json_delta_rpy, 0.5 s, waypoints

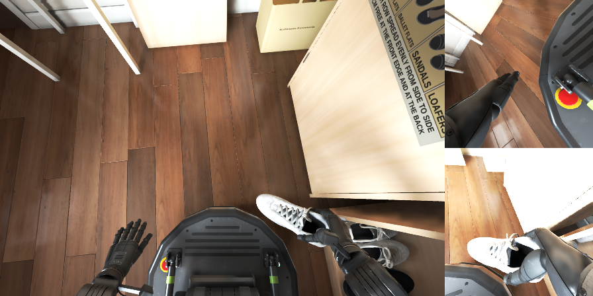R 220 -260 255, -6 38 -92, 74 -60 -30, 79, tips 18 3 126, 20 96 127, 3 97 126, -13 97 122, -29 98 106. L 113 285 169, -33 12 -94, -94 1 33, 30, tips 55 -104 75, 27 -144 97, 5 -154 102, -18 -145 97, -40 -123 85. Base. Head 0 46. Camera 310 1 872, 24 0 -97, 0 -100 0

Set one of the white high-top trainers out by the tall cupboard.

{"right": {"position": {"x": 0.0, "y": -1.0, "z": 0.7}, "rotation": {"roll": 0.2, "pitch": -0.1, "yaw": 0.0}, "grip": 0.66, "thumb": {"thumb_x": -2.2, "thumb_y": 29.3, "thumb_z": 0.0}, "index": {"index_x": -0.8, "index_y": -18.7, "index_z": 2.0}, "middle": {"middle_x": 1.0, "middle_y": -14.7, "middle_z": -1.0}, "ring": {"ring_x": 1.9, "ring_y": -10.7, "ring_z": 0.7}, "little": {"little_x": -0.3, "little_y": -1.7, "little_z": 0.8}}, "left": {"position": {"x": 0.0, "y": -0.6, "z": 0.7}, "rotation": {"roll": 0.1, "pitch": 0.0, "yaw": 0.0}, "thumb": {"thumb_x": 0.1, "thumb_y": -0.4, "thumb_z": 0.3}, "index": {"index_x": -0.1, "index_y": 0.0, "index_z": 0.0}, "middle": {"middle_x": -0.6, "middle_y": 0.7, "middle_z": 0.5}, "ring": {"ring_x": -0.3, "ring_y": -0.8, "ring_z": 0.2}}, "base": {"forward": 0.5, "left": 3.5, "turn_left": 0.7}}
